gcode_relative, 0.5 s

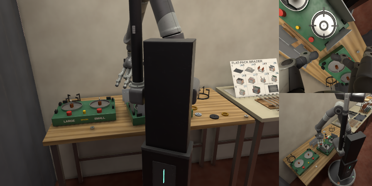R 265 325 234, -2 1 -100, -97 23 2, 35, tips 0 -33 161, 30 123 158, 0 25 158, -30 124 157. Base. Camera -921 -193 656, 87 35 -36, 36 -93 -3

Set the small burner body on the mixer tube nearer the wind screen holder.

G91 G1 X57.6 Y-106.9 Z1.2 A0.3 B-0.1 C8.5 S29.5
M100 (thumb) 0.0 2.3 -5.6
M100 (index) 0.0 -0.4 -0.2
M100 (middle) 0.0 1.1 0.5
M100 (ring) 0.0 0.5 -0.1
